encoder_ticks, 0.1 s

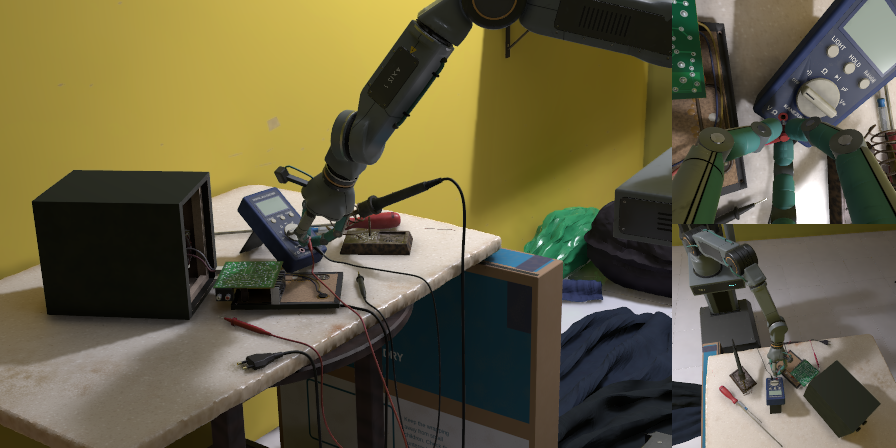R joints -28 68 75 120 -28 6, 720 249 72, 54 -14 -83, -6 -99 12, 5, tips 0 -11 146, 8 5 146, -10 5 147. Torso joints 497. Camera -391 1762 760, 54 -77 -33, -83 -56 -4
1726,2821,2905,3416,1729,2121,5,0,-11,146,8,5,146,-10,5,147,497

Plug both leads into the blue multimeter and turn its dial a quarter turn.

1729,2835,2886,3428,1726,2110,0,0,-2,142,-3,2,141,2,-4,139,497
